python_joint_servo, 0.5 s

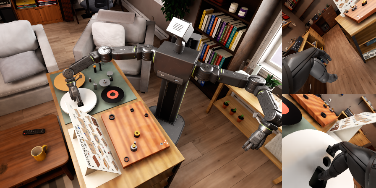R joints 81 66 -94 46 134 -73 -86, 522 -522 49, 0 0 -100, 57 82 0, 68, tips 12 -1 105, 20 80 105, 6 79 106, -8 34 56, -18 33 50. L joints 83 101 -76 88 112 -67 -37, 401 566 176, 0 0 -100, -94 35 0, 43, tips 12 -12 104, 20 -67 105, 5 -67 105, -8 -34 56, -18 -33 50. Torso joints 643. Base. Camera 1131 220 1067, -63 -27 -73, -45 89 6
right.servo_j([1.422, 1.159, -1.646, 0.802, 2.336, -1.271, -1.499])
right.gripper.move(0.068)
right.move_thumb(0.012, -0.001, 0.105)
right.move_index(0.020, 0.080, 0.105)
right.move_middle(0.006, 0.079, 0.106)
right.move_ring(-0.008, 0.034, 0.056)
right.move_little(-0.018, 0.033, 0.050)
left.servo_j([1.448, 1.770, -1.322, 1.535, 1.962, -1.162, -0.640])
left.gripper.move(0.043)
left.move_thumb(0.012, -0.012, 0.104)
left.move_index(0.020, -0.067, 0.105)
left.move_middle(0.005, -0.067, 0.105)
left.move_ring(-0.008, -0.034, 0.056)
left.move_little(-0.018, -0.033, 0.050)
torso.move(0.643)
base.move(0.000, 0.000, 0.000)

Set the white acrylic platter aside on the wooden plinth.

right.servo_j([1.405, 1.152, -1.644, 0.798, 2.335, -1.258, -1.506])
right.gripper.move(0.056)
right.move_thumb(0.012, 0.006, 0.105)
right.move_index(0.020, 0.071, 0.105)
right.move_middle(0.006, 0.071, 0.106)
right.move_little(-0.018, 0.033, 0.049)
left.move_little(-0.017, -0.033, 0.050)
